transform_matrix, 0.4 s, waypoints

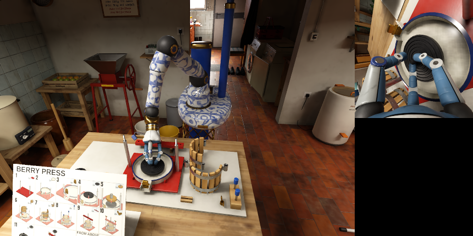R 509 -192 877, 70 13 -71, -70 -6 -71, 17, tips 0 -25 147, 10 1 148, -14 5 149. Base. Camera 1187 55 1545, -84 -14 -52, -15 99 -3
matrix: 0.131 -0.705 0.697 0.509 -0.990 -0.059 0.127 -0.192 -0.048 -0.707 -0.706 0.877; gripper: 0.017; thumb: 0.000 -0.025 0.147; index: 0.010 0.001 0.148; middle: -0.014 0.005 0.149
base: 0.000 0.000 0.000

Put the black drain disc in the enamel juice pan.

matrix: 0.137 -0.715 0.685 0.509 -0.982 -0.005 0.191 -0.192 -0.133 -0.699 -0.703 0.869; gripper: 0.002; index: -0.005 -0.001 0.141; middle: 0.002 0.000 0.142
